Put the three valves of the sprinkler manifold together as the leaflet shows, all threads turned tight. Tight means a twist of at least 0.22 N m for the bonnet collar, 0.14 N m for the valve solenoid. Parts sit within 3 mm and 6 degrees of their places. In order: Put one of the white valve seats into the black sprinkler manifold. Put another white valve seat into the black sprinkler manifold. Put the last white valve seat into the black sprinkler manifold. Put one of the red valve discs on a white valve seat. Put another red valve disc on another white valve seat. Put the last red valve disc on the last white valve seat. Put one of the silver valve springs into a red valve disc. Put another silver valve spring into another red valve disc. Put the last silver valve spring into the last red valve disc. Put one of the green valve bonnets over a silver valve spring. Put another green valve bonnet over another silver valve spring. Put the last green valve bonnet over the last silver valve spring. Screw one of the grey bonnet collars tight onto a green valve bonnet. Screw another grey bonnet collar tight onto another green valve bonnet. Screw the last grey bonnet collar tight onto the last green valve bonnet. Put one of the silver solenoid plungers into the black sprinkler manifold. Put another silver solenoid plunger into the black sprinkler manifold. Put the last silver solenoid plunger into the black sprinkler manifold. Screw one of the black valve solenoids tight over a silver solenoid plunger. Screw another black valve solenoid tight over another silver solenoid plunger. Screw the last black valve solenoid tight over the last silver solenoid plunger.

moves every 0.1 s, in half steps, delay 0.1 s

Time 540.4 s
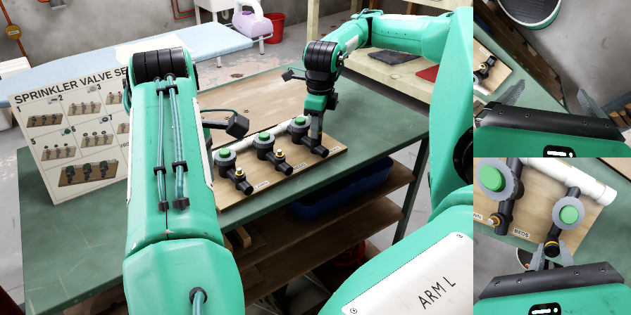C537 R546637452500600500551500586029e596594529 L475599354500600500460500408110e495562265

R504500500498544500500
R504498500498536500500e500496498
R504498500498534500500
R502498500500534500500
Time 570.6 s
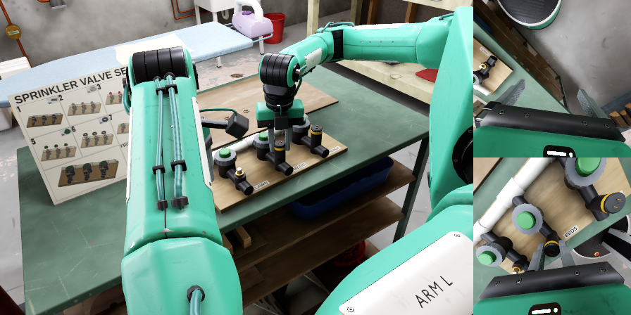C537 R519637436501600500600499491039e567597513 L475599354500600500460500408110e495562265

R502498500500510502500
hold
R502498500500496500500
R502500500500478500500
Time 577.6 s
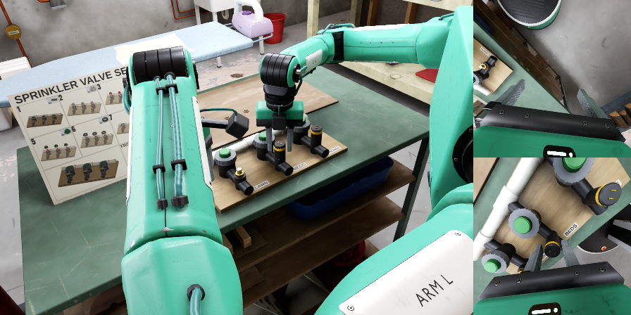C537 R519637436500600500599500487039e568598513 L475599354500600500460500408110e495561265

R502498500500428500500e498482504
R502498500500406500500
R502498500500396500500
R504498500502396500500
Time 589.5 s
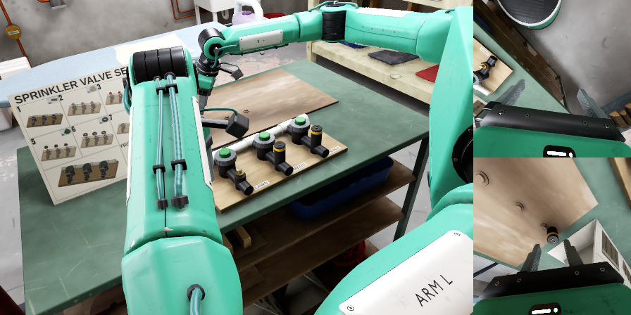C537 R463639498473596502490500400048e569583517 L475599354500600500460500408110e495561265

R500506500
R502502498
hold
hold
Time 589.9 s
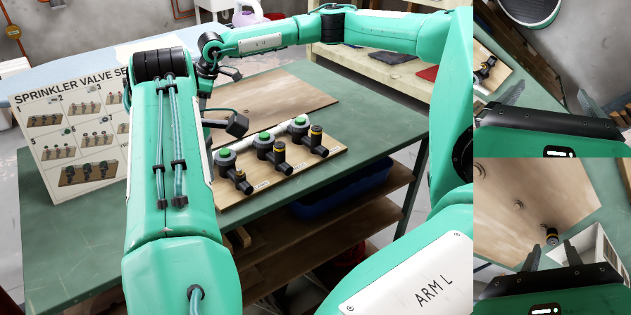C537 R462641498473596501494500400048e568584516 L475599354500600500460500408110e495561265

hold
hold
hold
R502498498
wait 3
R500502498
R498508498
R496518500
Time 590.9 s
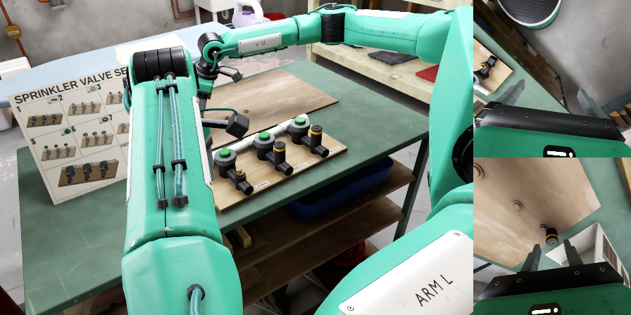C537 R462641498473596501494500400048e568584516 L475599354500600500460500408110e495561265

R494526501
R494530501
R494526499
R496520500
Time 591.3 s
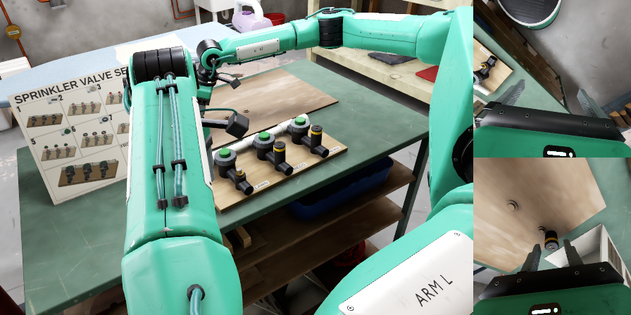C537 R460648498473596501494500400048e566588515 L475599354500600500460500408110e495561265

R498512500
R500504500
hold
R502498500502500502473
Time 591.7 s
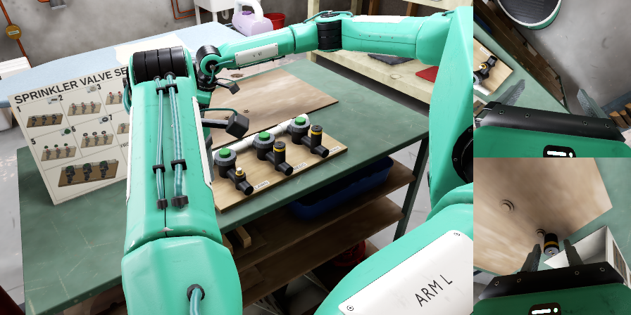C537 R459650498473596501494500400048e566589514 L475599354500600500460500408110e495561265

hold
R502498500500500500500
hold
hold
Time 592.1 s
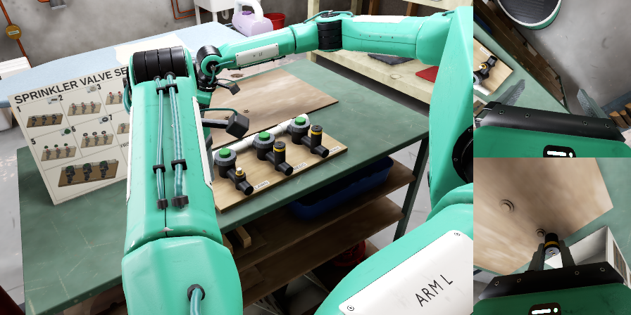C537 R459650498472596502494500400029e566589514 L475599354500600500460500408110e495561265

hold
R506484499500498500490
R513468495500496500500
R523444488500490500500
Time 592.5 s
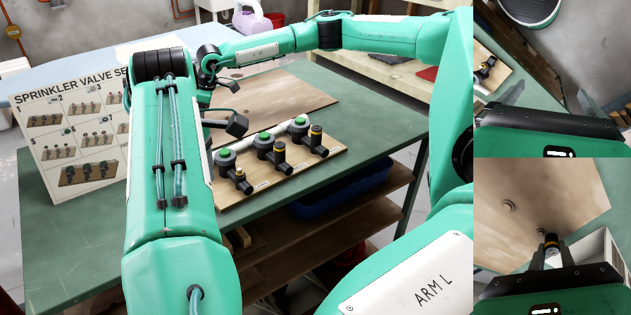C537 R460648498473596502495500400029e566588514 L474599354500600500460500408110e495561265

R536426479500486500500
R547412466500484500500
R557412449498480500500
R559422429498478500500
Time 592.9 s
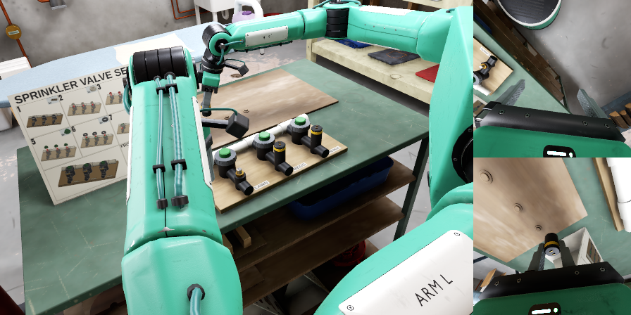C537 R470630490472596498508500400029e574580520 L475599354500600500460500408110e495561265

R556436415500480498500
R550458400500480498500
R543474388500478498500e483484490
R536488379500478498500
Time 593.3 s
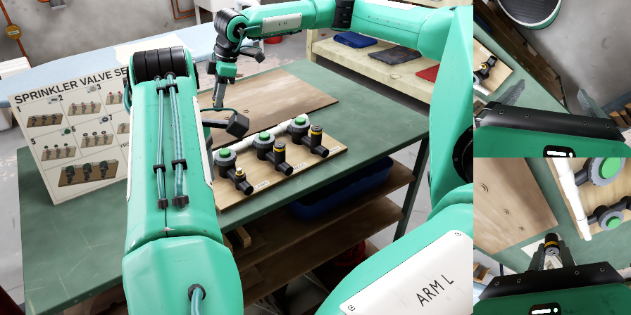C537 R480620469473596494524501403029e574575521 L475599354500600500460500408110e495561265

R532496376498480500500
R530498374498480500500
R530500376500478500500
R530506380500478500500
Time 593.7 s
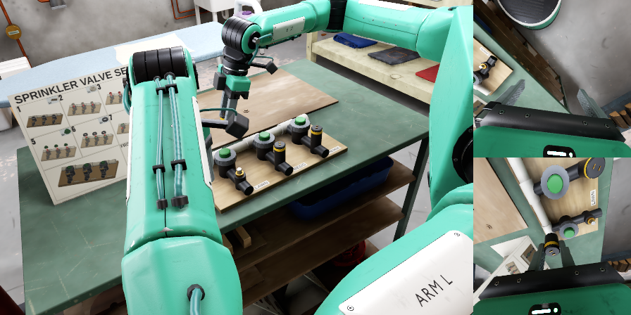C537 R486619442474596490539501408029e564575514 L475599354500600500460500408110e495561265

R529514388498480500500
R523526410498482500500
R518536433500484500500
R512536463500490500500
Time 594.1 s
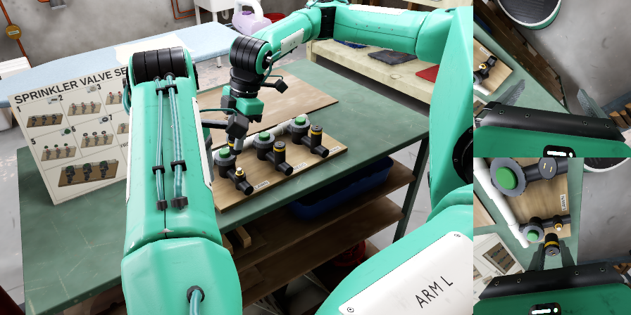C537 R490624423476596486550500413029e557577508 L475599354500600500460500408110e495561265

R506528484500494500500
R502512496
R504502498
R504498500
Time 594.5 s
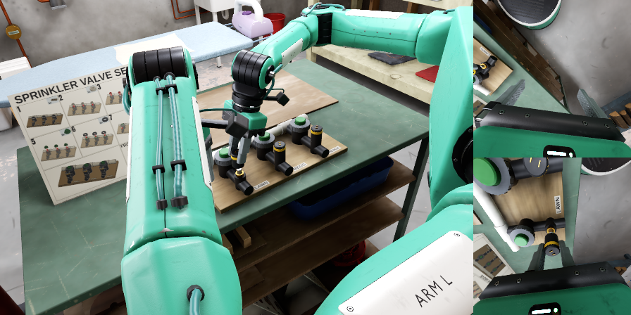C537 R491629419477596486553500415029e554580505 L475599354500600500460500408110e495561265

hold
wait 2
R502498502
R502498504
hold
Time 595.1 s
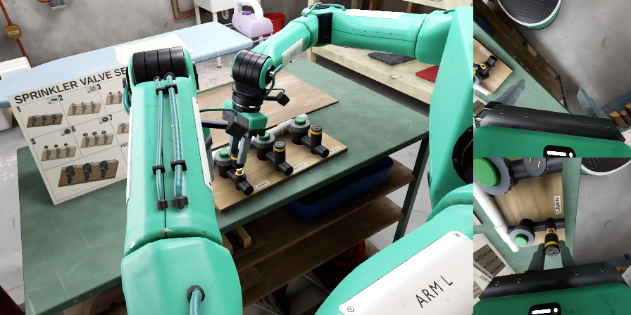C537 R491629419477596486553500415029e555580505 L475599354500600500460500408110e495561265

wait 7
R504500500
R504504500
R504508500
R504508500
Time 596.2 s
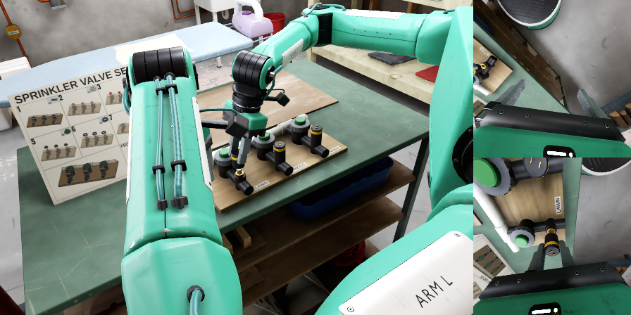C537 R491630420477596486553500415029e555580505 L475599354500600500460500408110e495561265

R502508502
R502508502
R502508500
R502506500
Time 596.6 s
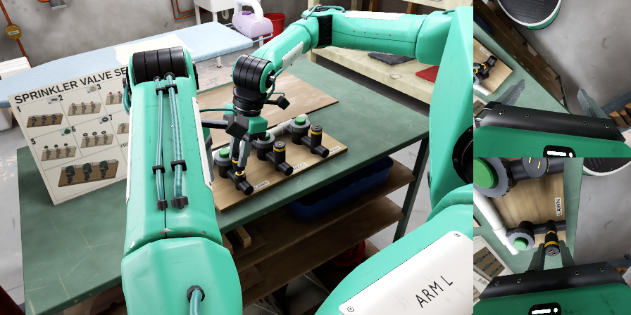C537 R492632420477596486553500415029e555582505 L475599354500600500460500408110e495561265

R502506500
R502508502
R504508502
R504508500
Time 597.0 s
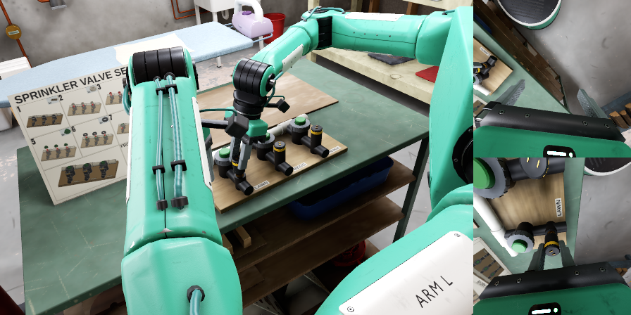C537 R491634420477596486553500415029e555583505 L475599354500600500460500408110e495561265

R502508500
R502508500
R502498500
hold
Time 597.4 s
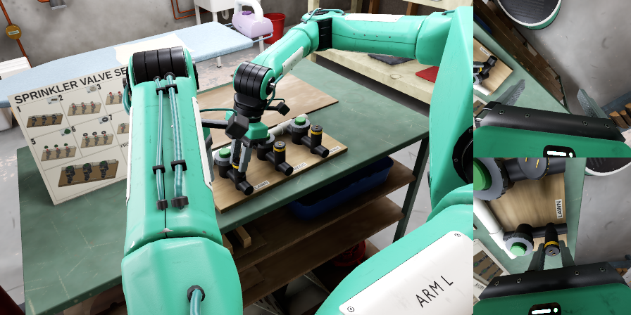C537 R492636420477596486553500415029e555584505 L475599354500600500460500408110e495561265

hold
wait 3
R502498502500500500510
hold
hold
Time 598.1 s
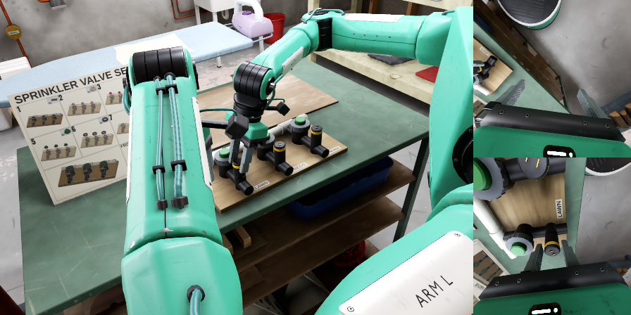C537 R492636420477596486553500415039e555584505 L475599354500600500460500408110e495561265

R502498500500500498500
R504498500503500494500
R504498500509500489500
R504500502514500481500
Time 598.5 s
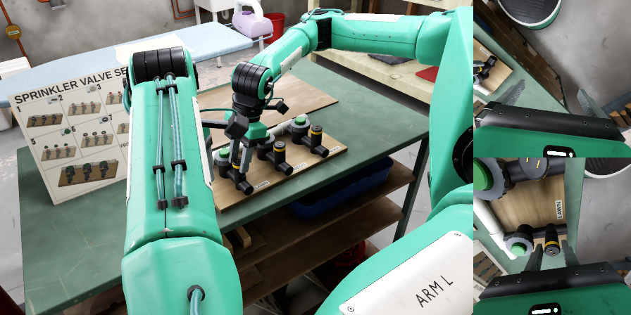C537 R492636420480597487553500415039e554583505 L475599354500600500460500408110e495561265

R504500500514500477500
R506498501514500477500
R506498503512500483500
R504498502507500489500
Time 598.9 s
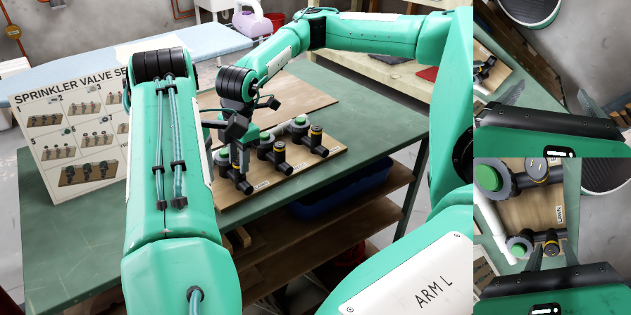C537 R492636420496600498554500416039e548580498 L474599354500600500460500408110e495561265

hold
hold
R502498502500500500482
hold
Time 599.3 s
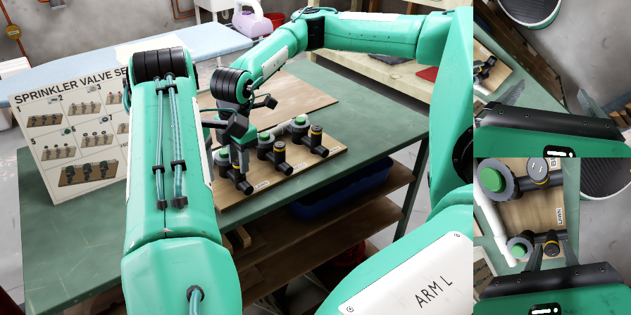C537 R492636420500600500554500416038e546579496 L475599354500600500460500408110e495561265

hold
hold
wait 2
R502498500500522500500
R502500500500546500500
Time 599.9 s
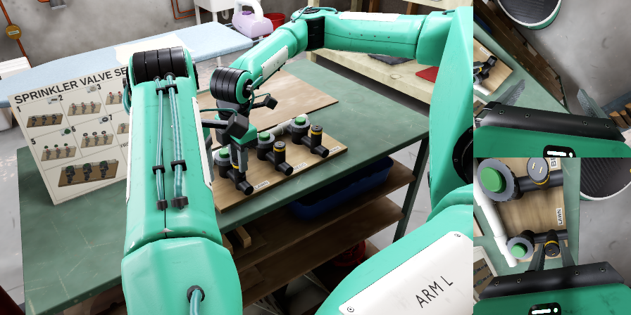C537 R492636420500600500552500414029e546579496 L475599354500600500460500408110e495561265

R502500500500572500500
R502500500500592500500
R502500500498602500500
R502500500498604500500
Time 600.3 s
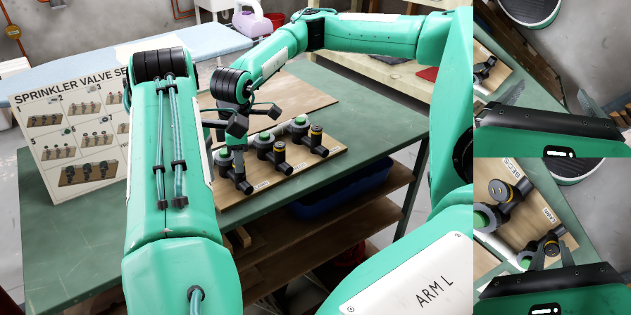C537 R492636420500600500485500401029e546580496 L475599354500600500460500408110e495561265

R502500500498602500500
R502500500498602502500
R502500500498602502500
R502500500498604502500
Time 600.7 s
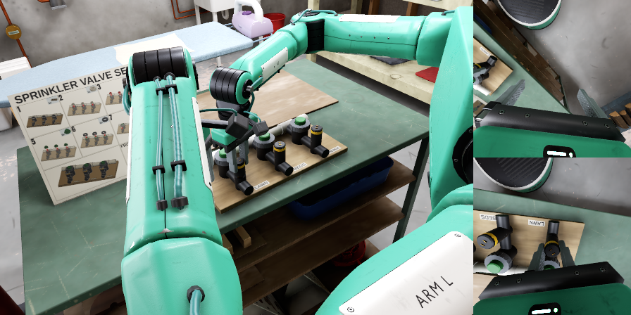C537 R492636420500600501426501433029e546581495 L475599354500600500460500408110e495561265

R502500500498604502500
R502500500498602502500
R502500500498602502500
R502500500498604502500
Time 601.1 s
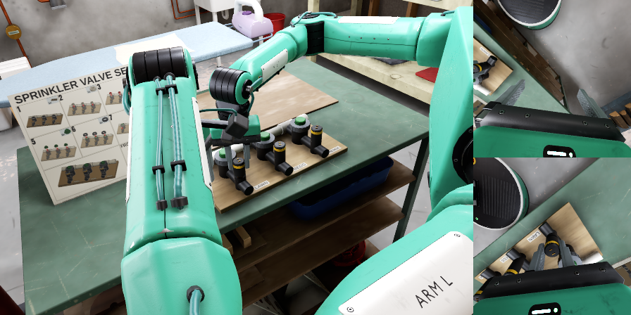C537 R492636420501600500401501515029e546583495 L475599354500600500460500408110e495561265

R502500500498602502500
R502500500500602502500
R502500500500602502500
R502500500500604502500
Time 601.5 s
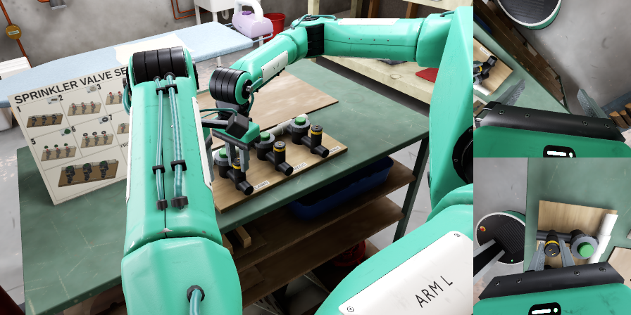C537 R492636420501600500432500574029e546584495 L475599354500600500460500408110e495561265

R502500500500604502500
R502500500500602502500e500502500
R502500500498602502500
R502500502498602502500
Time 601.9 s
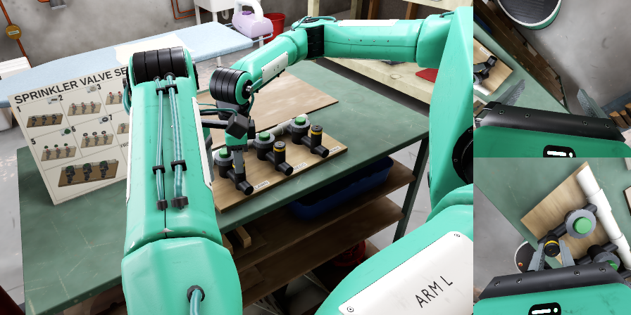C537 R492636420500600500504500600029e546585495 L475599354500600500460500408110e495562265

R502500500498604500500
R502500500498604500500
R502500500498602500500
R502500500498602500500
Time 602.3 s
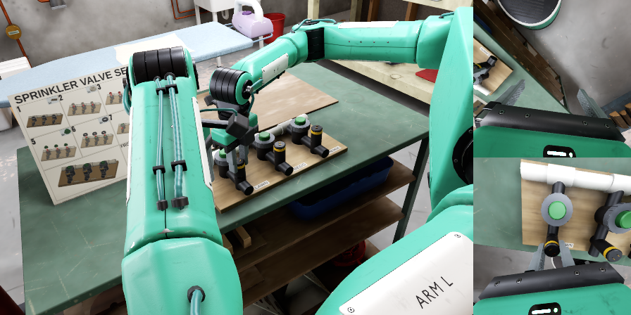C537 R492636420500600500580499560029e547588495 L475599354500600500460500408110e495562265

R502500500498602502500
R502500500498600502500
R502500500498582502500
R502500500500558502510
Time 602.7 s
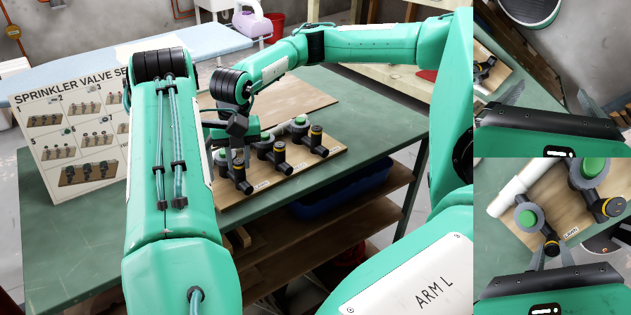C537 R492636420500600500600500499029e547590495 L475599354500600500460500408110e495562265

R502500500500530502500
hold
hold
R502496502500496500500
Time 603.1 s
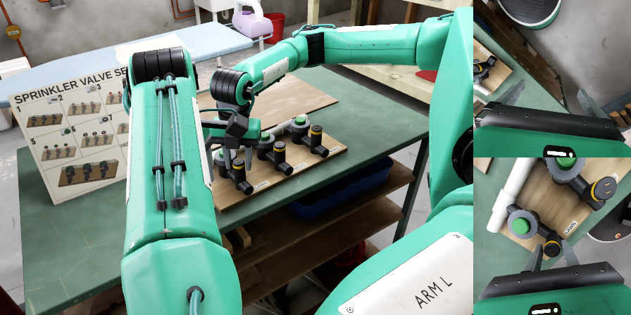C537 R492637420500600500598500480039e547591494 L475599354500600500460500408110e495562265

R502498502500478500500
R502498500500456500500
R502498500500428500500
R502498500500406500500
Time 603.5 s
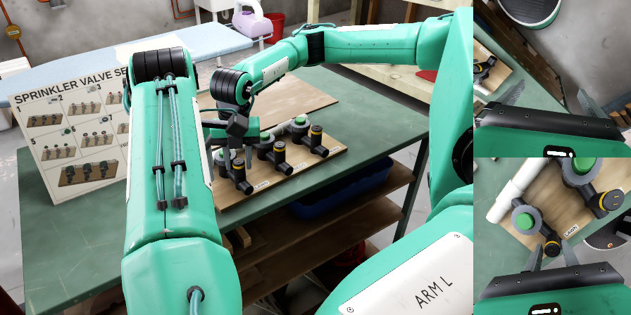C537 R492636420500600500600500504039e547590495 L475599354500600500460500408110e495562265

R502498500500398500500
R502498500500396500500
R502498500500396500500
R502498502500396502500
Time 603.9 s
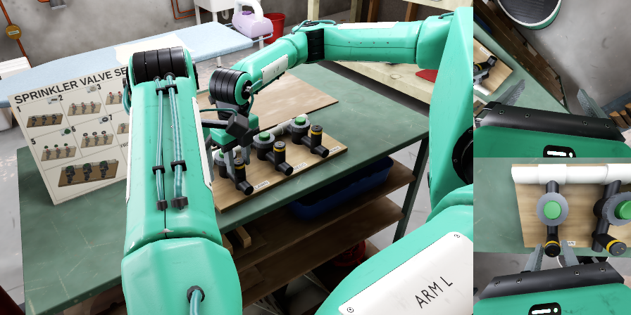C537 R492637420501600500569500573039e547588495 L475599354500600500460500408110e495562265

R504498502500396502500
R504498500502396500500
R502498500502396500500
R502498500500396500500
